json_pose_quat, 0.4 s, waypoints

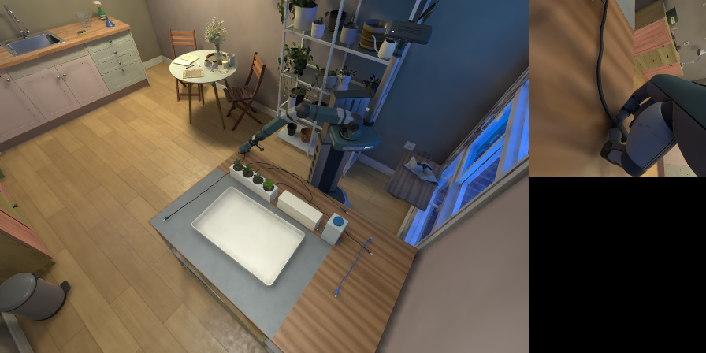R -69 -727 818, -37 -12 -92, 30 -95 1, 3, tips 18 33 106, 18 58 107, 6 44 66. Base. Camera 1271 -690 2159, -63 6 -77, 8 100 2
{"arm": {"position": [-0.069, -0.727, 0.818], "rotation": [0.032, 0.969, 0.148, -0.194], "gripper": 0.003, "thumb": [0.018, 0.033, 0.106], "index": [0.018, 0.058, 0.107], "middle": [0.006, 0.044, 0.066]}, "base": [0.000, 0.000, 0.000]}

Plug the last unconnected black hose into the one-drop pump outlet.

{"arm": {"position": [-0.079, -0.731, 0.819], "rotation": [0.076, 0.923, 0.230, -0.298], "gripper": 0.000, "thumb": [0.018, 0.034, 0.105], "index": [0.018, 0.055, 0.106], "middle": [0.006, 0.045, 0.066]}}
